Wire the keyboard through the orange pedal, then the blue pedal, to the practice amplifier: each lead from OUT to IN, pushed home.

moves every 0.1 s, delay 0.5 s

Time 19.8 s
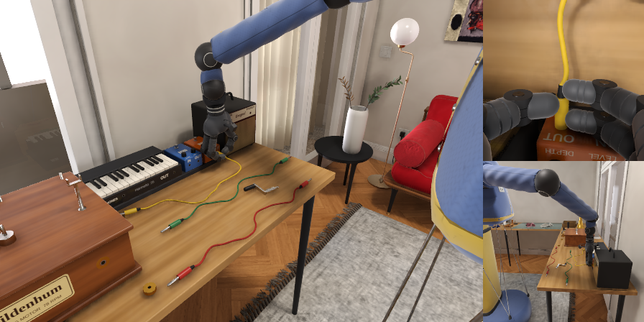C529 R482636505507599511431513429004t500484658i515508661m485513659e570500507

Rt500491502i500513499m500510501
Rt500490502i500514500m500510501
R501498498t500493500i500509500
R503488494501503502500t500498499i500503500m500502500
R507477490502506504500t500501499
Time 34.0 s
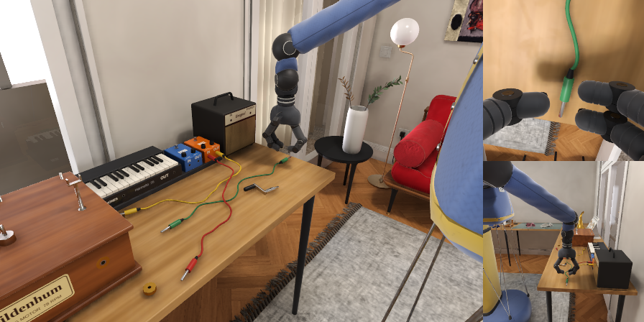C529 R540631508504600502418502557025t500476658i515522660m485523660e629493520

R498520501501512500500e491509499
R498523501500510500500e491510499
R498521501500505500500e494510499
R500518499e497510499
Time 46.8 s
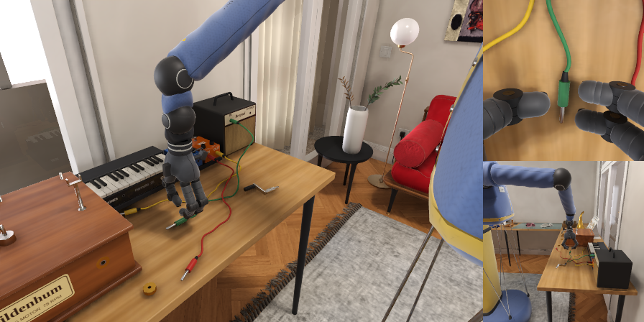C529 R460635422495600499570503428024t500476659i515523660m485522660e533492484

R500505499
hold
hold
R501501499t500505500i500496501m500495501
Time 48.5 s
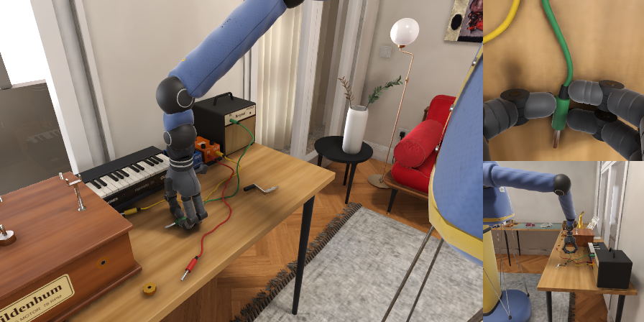C529 R460645423495600499570502428010t500481659i515513660m485514660e532498482

Rt500519489i500486492m500485492
R500499499
R500493499500501500500
R501485500500503501500t500517490m500485492
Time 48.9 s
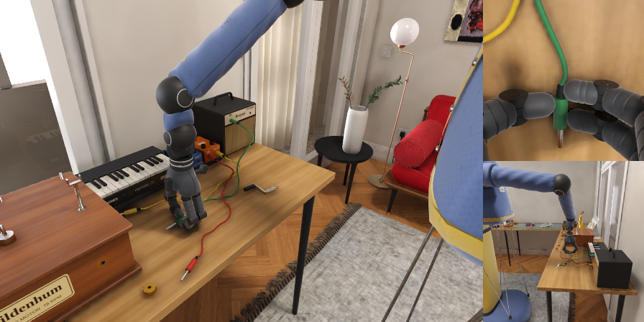C529 R460645423495600499569502428009t500481659i515509660m485514660e532498482

R502475502501505503500i500485492
R503467505502508505500
R506461510503513511500e525476523
R509460515504517516500e535477530
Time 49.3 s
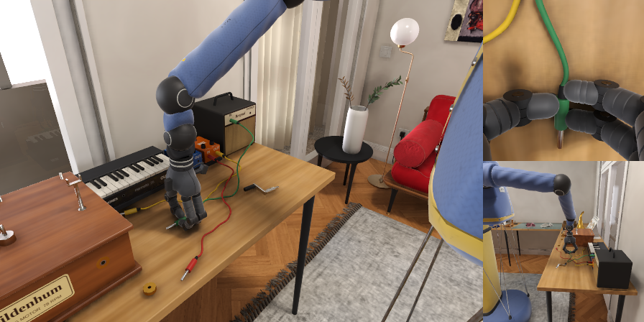C529 R460645423495600499569502428004t500485657i515509660m485513660e532498482

R511465522503520518500e541484531
R513473527501522518500e545492530
R515482533499525515500
R517489537497527511500
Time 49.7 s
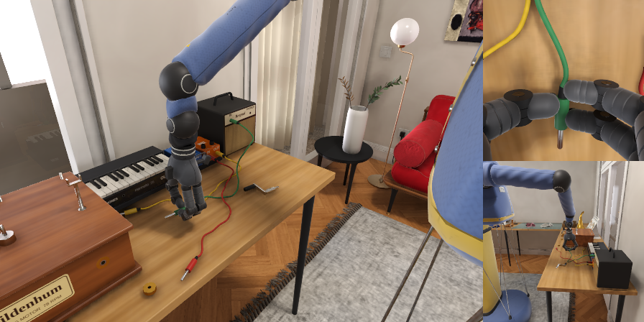C529 R461635424491600500564506423004t500485658i515509660m485513660e536493486

R516494540494528508500
R517500541493528505500e540504520
R517503541493528502500e532502515
R515506540493528499500e523502510
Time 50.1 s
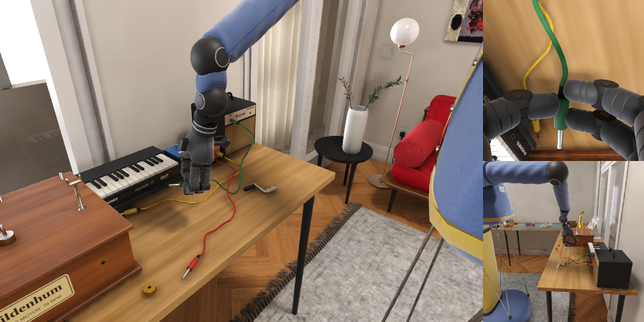C529 R465620433468594510536522409004t500485658i515509660m485513660e552486499

R514514535493527495500e509505503
R511517532494526490500
R508523526496524485500
R504526522497522482500
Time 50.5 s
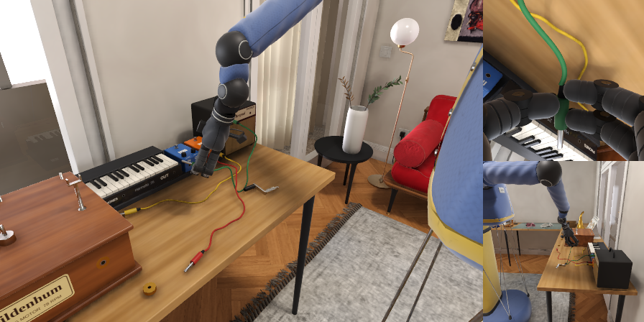C529 R472616450462591517494516401004t500485658i515509660m485513660e570488508

R499528521499520481500
R495528522500517482500
R490521519501511487500
R489512514501506493500e473505483
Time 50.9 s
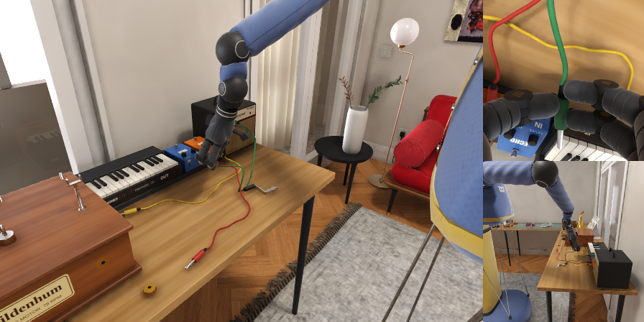C529 R478621467475595520457508410004t500485658i515509660m485513660e574490510

R492505507e484501490
hold
R501500499
hold
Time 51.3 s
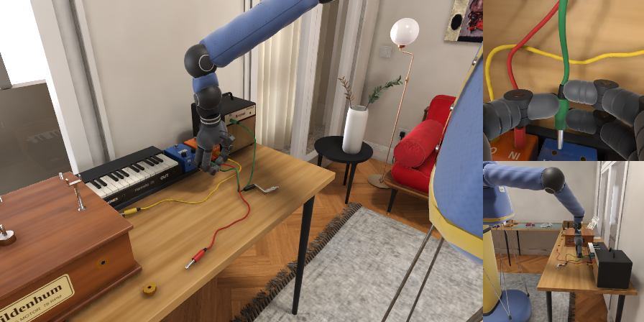C529 R479633477506598519435519426004t500485658i515509660m485513660e558497501

hold
hold
hold
hold
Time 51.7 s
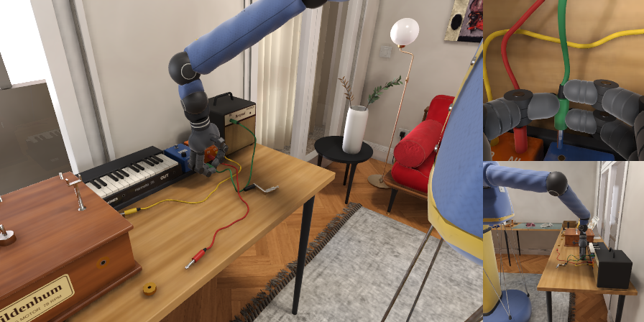C529 R475636481514597519433523430004t500485658i515509660m485513660e551499497

hold
R500500499
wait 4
R499500500500500499500
R497499501
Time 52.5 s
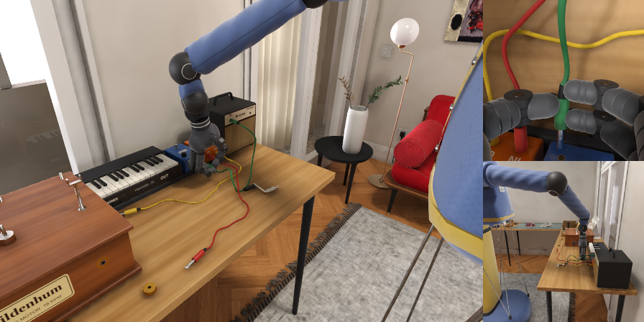C529 R475636481513597519433523430004t500485658i515509660m485513660e551499497

R495499501500499499500
R495500502500499499500
R495500502
R496500502
R496500502
R497500502
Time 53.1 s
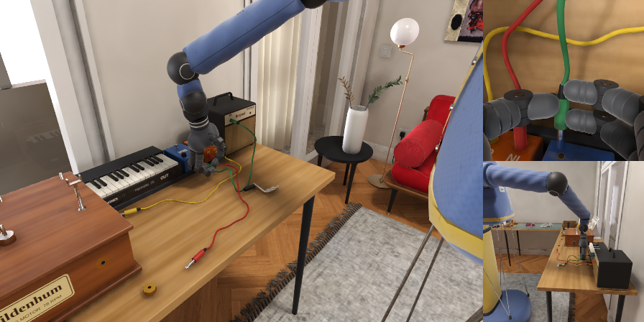C529 R475636482514597519433524430004t500485658i515509660m485513660e550499496

R497500502
R496500503
R496500503
R497500502
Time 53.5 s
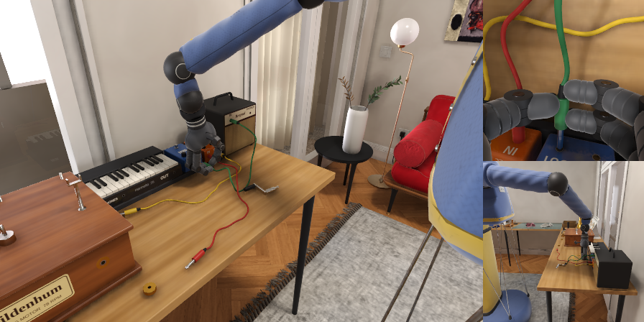C529 R473636483515597519434524429004t500485658i515509660m485513660e549499495

hold
hold
R499500500
R497500502
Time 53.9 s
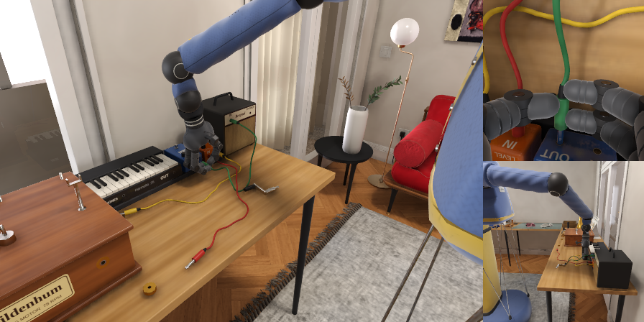C529 R471636485515597519434524429004t500485658i515509660m485513660e548499494

R494500505
R492500507
R492500507
R490499508
R490500509
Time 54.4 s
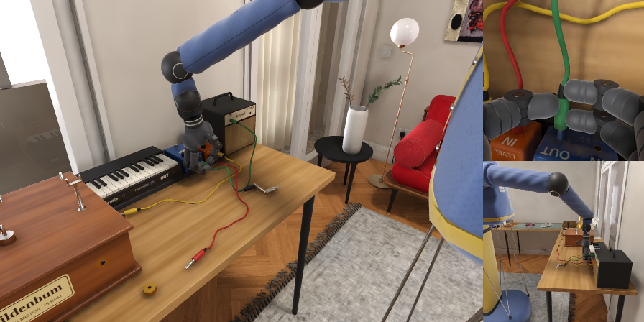C529 R470636485515597519434524429004t500485658i515509660m485513660e547500494

R492500506
R494500505
R497500502
R500500500
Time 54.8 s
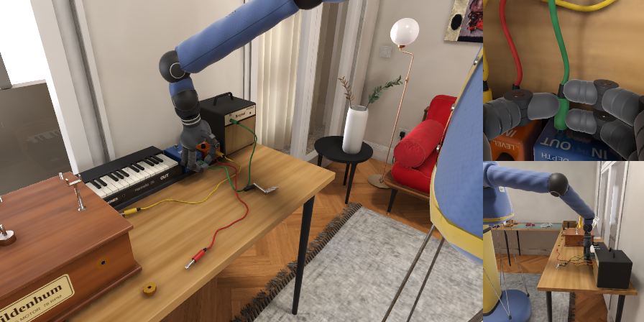C529 R468636488515597519434524429004t500485658i515509660m485513660e546500493

R501500499
hold
hold
Rt500516491i500487492m500486493
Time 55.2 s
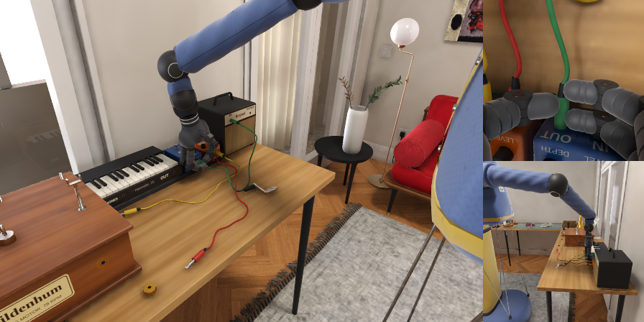C529 R467636489515597519434524429004t500485658i515509660m485513660e545500492

R500500499t500507495i500496496m500494496
Rt500496499i500508499m500505499
R501500499t500492501i500513500m500510500
Rt500491501i500514500m500510500
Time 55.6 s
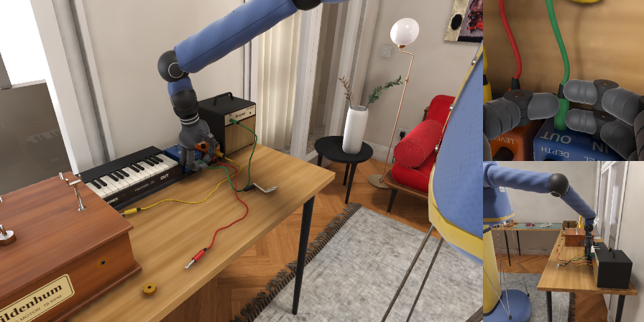C529 R467636488515597519434524429004t500485658i515509660m485513660e546500493

R501498497i500508501
R501489492500500502500t500498500m500502500
R502478486500501504500
R505472477501501511500i500499500
R506473468501501517500
R507478464500501522500
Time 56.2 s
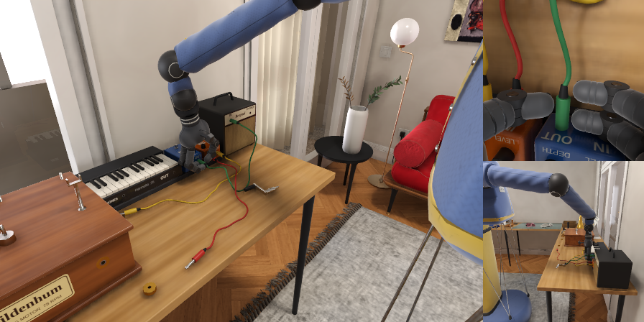C529 R467636489515597519434524429020t500478658i515520660m485521660e546500493

R503483461500502525500e549499526
R494488456498503525500e537506517
R483491450497504523500e520511508
R473495450495504516500
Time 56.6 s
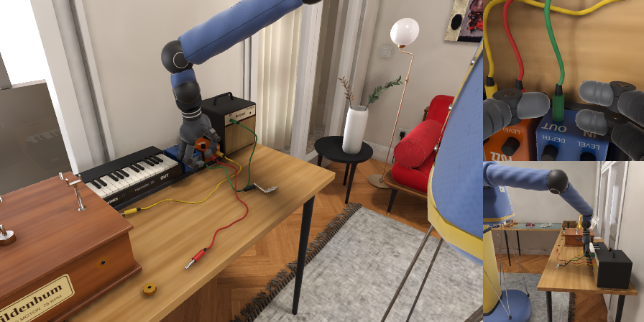C529 R468628483507598520431519430025t500476658i515523660m485523660e552495498

R466499450494505511500
R461501454494506505500e469512484
R460502457493506501500e460508477
R459502461493506495500e453506471
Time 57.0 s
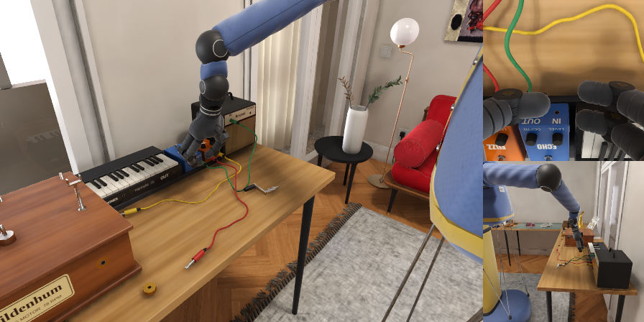C529 R468620467475595520427495432024t500476658i515522660m485523660e569495507

R460504466493506490500e449506465
R463506475493505485500e446501460
R468509484494505482500
R472513492495504482500
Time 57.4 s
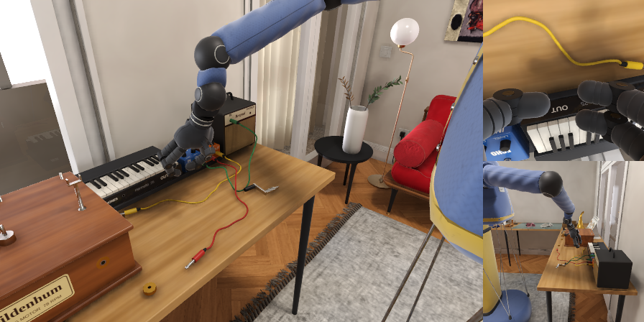C529 R454619447461591516424478439024t500476658i515522660m485523660e561501502

R475516497496504484500
R481516502498503490500
R487515504499501495500
R494509503
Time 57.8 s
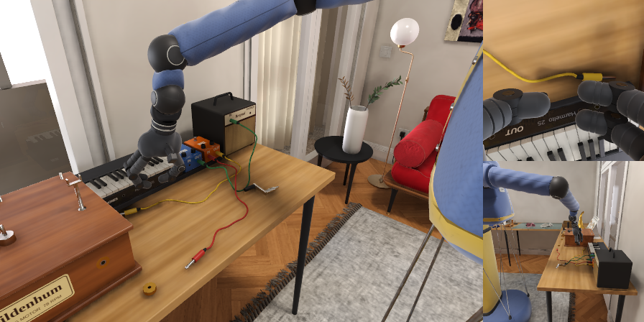C529 R437621433475596509416483448024t500476658i515522660m485523660e540503488

R498503501
hold
hold
R505509504
